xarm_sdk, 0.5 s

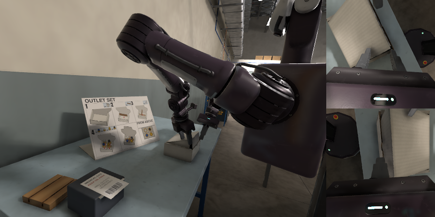R 408 -141 94, 5 42 -91, 92 33 20, 0. L 414 -10 109, 2 -45 -89, -98 19 -12, 46. Base. Camera -32 621 391, 69 -70 -18, -70 -71 8
right.set_servo_cartesian([407.7, -140.5, 94.2, 167.7, -21.7, 114.0])
right.set_gripper_position(0)
left.set_servo_cartesian([413.5, -9.7, 109.4, -172.5, -26.0, -104.1])
left.set_gripper_position(358)
base.move(0.0, 0.0, 0.0)

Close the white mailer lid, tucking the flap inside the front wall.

right.set_servo_cartesian([394.7, -145.0, 130.8, 167.8, -21.8, 114.0])
left.set_servo_cartesian([411.4, -9.2, 88.0, -185.3, -32.1, -98.0])
left.set_gripper_position(355)
base.move(0.0, 0.1, 0.0)
